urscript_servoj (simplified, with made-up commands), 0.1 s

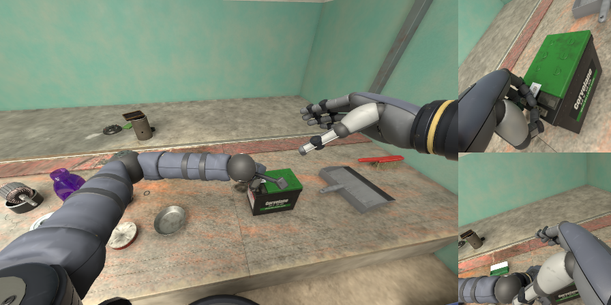R joints 76 36 -32 133 -113 85 -79, 423 -24 799, 9 82 -57, 99 -2 13, 96, tips 15 -12 123, 21 106 124, 4 106 125, -13 107 122, -28 104 102. L joints 75 34 -82 115 39 -80 71, 536 57 482, 8 -2 -100, -98 17 -8, 0, tips 17 -36 106, 19 -56 108, 7 -45 62, -10 -42 56, -22 -42 51. Torso joints 215. Camera 132 28 940, 75 26 -61, 32 -95 0
right: servoj([1.3318, 0.6212, -0.5574, 2.3284, -1.9738, 1.4875, -1.3747])
right: rq_move(0)
right: set_thumb([0.015, -0.012, 0.123])
right: set_index([0.021, 0.106, 0.124])
right: set_middle([0.004, 0.106, 0.125])
right: set_ring([-0.013, 0.107, 0.122])
right: set_little([-0.028, 0.104, 0.102])
left: servoj([1.3088, 0.5954, -1.4258, 2.0092, 0.6886, -1.4020, 1.2462])
left: rq_move(255)
left: set_thumb([0.017, -0.036, 0.106])
left: set_index([0.019, -0.056, 0.108])
left: set_middle([0.007, -0.045, 0.062])
left: set_ring([-0.010, -0.042, 0.056])
left: set_little([-0.022, -0.042, 0.051])
set_torso([0.215])

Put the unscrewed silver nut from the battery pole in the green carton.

left: servoj([1.3157, 0.5987, -1.4247, 2.0118, 0.6958, -1.4016, 1.2334])
left: set_thumb([0.018, -0.042, 0.103])
left: set_index([0.020, -0.050, 0.105])
left: set_middle([0.007, -0.045, 0.063])
left: set_ring([-0.011, -0.042, 0.057])
left: set_little([-0.021, -0.042, 0.051])
